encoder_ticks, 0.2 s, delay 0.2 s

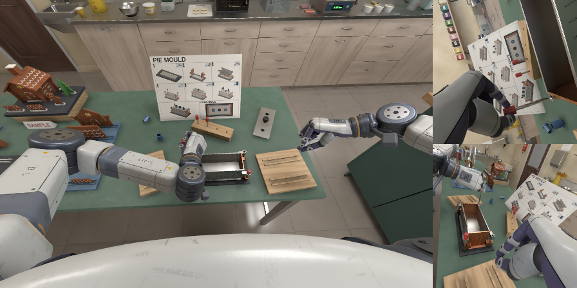R joints 25 88 -43 109 143 -49 -57, 410 -297 197, -14 45 -88, 60 75 28, 0, tips 15 37 124, 19 48 125, 6 44 68, -10 41 61, -21 40 55. L joints 66 27 -107 127 -11 -106 33, 474 94 159, 65 62 -45, -70 71 -3, 3, tips 15 -34 124, 16 -59 125, 6 -45 63, -10 -43 56, -22 -42 51. Torso joints 805. Base. Head -3 55. Camera 122 -4 646, 57 -3 -82, -5 -100 0
2336,3045,1555,3289,3673,1489,1397,0,15,37,124,19,48,125,6,44,68,-10,41,61,-21,40,55,2795,2352,827,3493,1919,843,2422,3,15,-34,124,16,-59,125,6,-45,63,-10,-43,56,-22,-42,51,805,0,0,2048,2015,2675

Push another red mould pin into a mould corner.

2336,3045,1555,3288,3673,1489,1397,0,15,41,123,18,50,125,6,44,69,-10,41,61,-21,40,55,2776,2347,801,3460,1893,862,2447,0,16,-42,122,17,-51,123,6,-44,63,-10,-43,56,-21,-41,51,806,0,0,2048,2014,2674
